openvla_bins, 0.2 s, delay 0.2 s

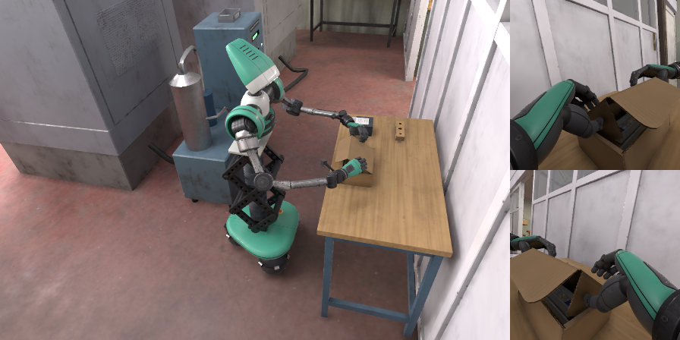R 528 -26 1814, 48 0 88, 69 -62 -38, 45, tips 14 17 124, 21 77 125, 4 78 125, -12 79 122, -28 80 109. L 589 -165 1981, 3 97 -25, -51 23 83, 25, tips 14 -31 123, 21 -71 125, 4 -71 125, -12 -67 122, -28 -70 109. Base. Camera 1302, -9 -77 -63

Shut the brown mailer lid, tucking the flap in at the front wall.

128 128 128 128 128 128 146 128 128 128 128 128 128 128 128 128 128 128 128 128 128 128 128 128 128 128 128 128 69 128 128 128 128 128 128 128 128 128 128 127 128 128 128 128 128 128 128
